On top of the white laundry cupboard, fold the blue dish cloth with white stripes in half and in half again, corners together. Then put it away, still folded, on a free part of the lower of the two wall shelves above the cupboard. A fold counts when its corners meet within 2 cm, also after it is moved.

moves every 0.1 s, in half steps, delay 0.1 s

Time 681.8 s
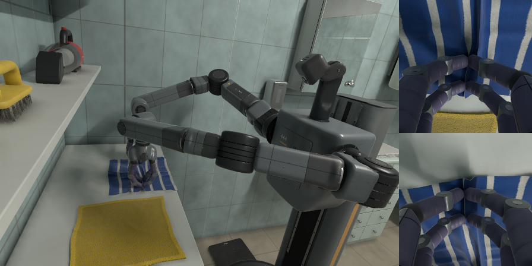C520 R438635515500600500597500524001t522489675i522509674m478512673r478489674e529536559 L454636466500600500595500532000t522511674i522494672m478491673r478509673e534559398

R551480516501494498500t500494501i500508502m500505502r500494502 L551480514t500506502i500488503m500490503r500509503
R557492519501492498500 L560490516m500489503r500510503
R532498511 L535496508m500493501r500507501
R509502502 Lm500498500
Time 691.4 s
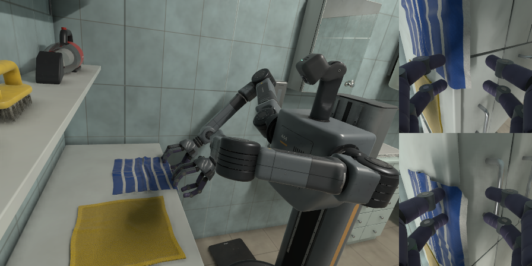C520 R475645527427564476560577520058t523461676i522539676m478539676r478462675e591530578 L495643474427564476561577520058t522538676i522461676m478461676r478539676e534561392

R482502493
R481502492
R481502495r500501501
R487502497
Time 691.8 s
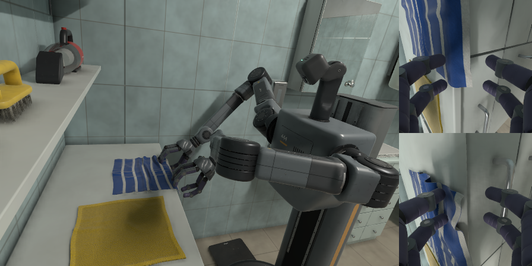C520 R471645525427564476560577520058t522462676i522539676m478539676r478462675e585528578 L495643474427564476561577520058t522538676i522461676m478461676r478539676e534561392

R494500498
Rt501502499r500501500
hold
R500502500
R506502502t500501500
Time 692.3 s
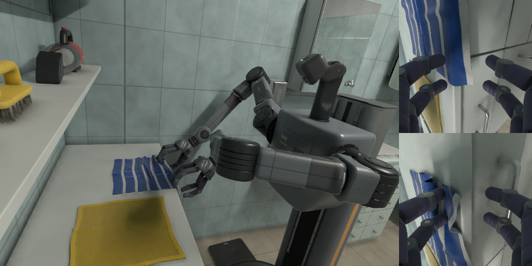C520 R469645525427564476561577520057t522462676i522539676m478539676r478462676e583528578 L495643474427564476561577520058t522538676i522461676m478461676r478539676e534561392

R512500505
R512500505t500501500
hold
hold
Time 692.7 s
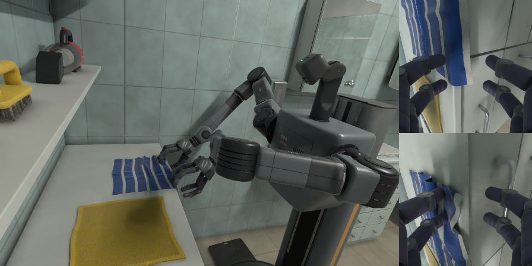C520 R471645525427564476561577520058t522462676i522539676m478539676r478461676e586528578 L495643474427564476561577520058t522538676i522461676m478461676r478539676e534561392

hold
R500488500
R504478501502500501500r500500499
R521482507t500499500
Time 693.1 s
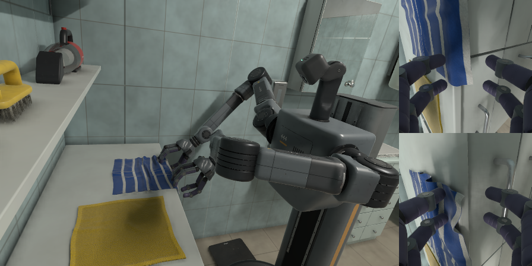C520 R471644526427564476561577520057t522462676i522539676m478539676r478462676e587528578 L495643474427564476561577520058t522538676i522461676m478461676r478539676e534561392

R536494509r500499500
R529506509
R513514503
R500516500
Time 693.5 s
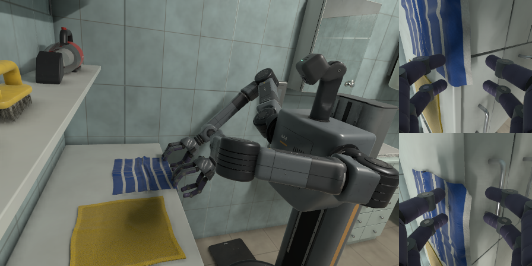C520 R477642527426563476560577520058t522462676i522539676m478539676r478461676e596529578 L495643474427564476561577520058t522538676i522461676m478461676r478539676e534561392

R498512499
R500506500
hold
hold
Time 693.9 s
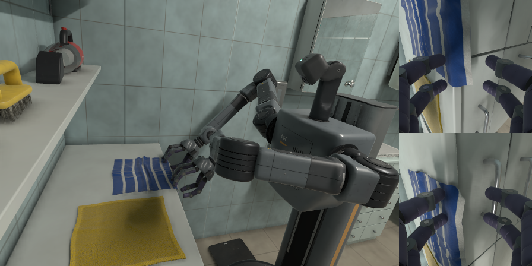C520 R477645527427563476560577520058t522461676i522539676m478539676r478461676e594530578 L495643474427564476561577520058t522538676i522461676m478461676r478539676e534561392

hold
hold
hold
R501488498r500501500
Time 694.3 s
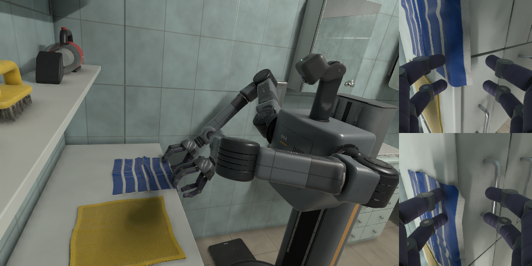C520 R477645527427563476560577520058t522461676i522539676m478539676r478461676e594530578 L495643474427564476561577520058t522538676i522461676m478461676r478539676e534561392

R497476497
R478480492498498499500
R462496487
R468512489500500500500
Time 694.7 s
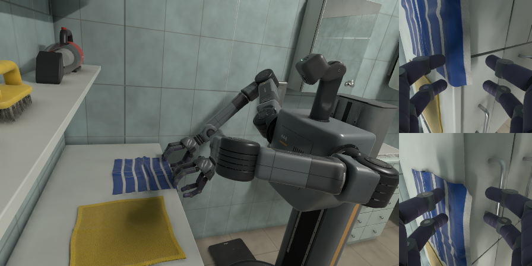C520 R476642527427564476560577520058t522461676i522539676m478539676r478461676e596531578 L495643474427564476561577520058t522538676i522461676m478461676r478539676e534561392

R487524494
R498514499
hold
hold
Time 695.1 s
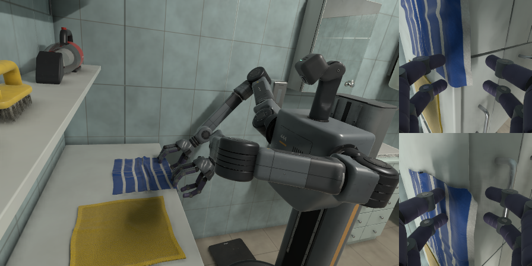C520 R471645525427564475561577520059t522461676i522539676m478539676r478461676e585528578 L495643474427564476561577520058t522538676i522461676m478461676r478539676e534561392

R500502500
hold
hold
hold
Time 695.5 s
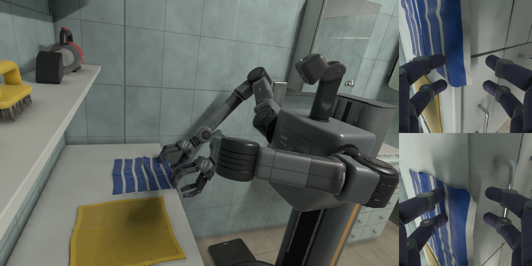C520 R471645525427564475560577520058t522461676i522539676m478539676r478461676e585528578 L495643474427564476561577520058t522538676i522461676m478461676r478539676e534561392

hold
hold
R500488500
R504476501501502498500
